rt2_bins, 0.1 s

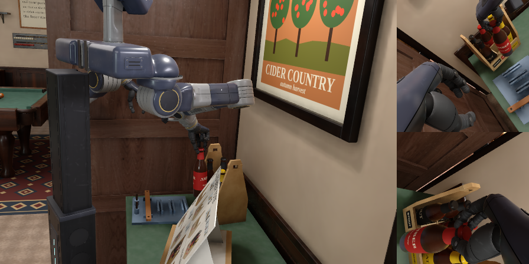R 462 83 310, 16 -22 -96, 87 49 3, 13, tips 18 34 123, 25 61 124, 2 63 125, -10 43 56, -22 42 51. L 304 363 443, 0 -1 -100, -87 50 0, 31, tips 15 -24 125, 24 -70 125, 7 -70 125, -10 -40 66, -22 -39 59. Base. Camera -406 -1053 788, 58 77 -27, 81 -59 6

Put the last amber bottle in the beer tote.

0 133 127 127 128 128 128 255 127 128 128 128 128 128 128 128 128 128 128 128 128 128 128 128 128 128 128 128 128 173 128 128 128 128 128 128 128 128 128 128 128 128 128 128 128 128 128 128
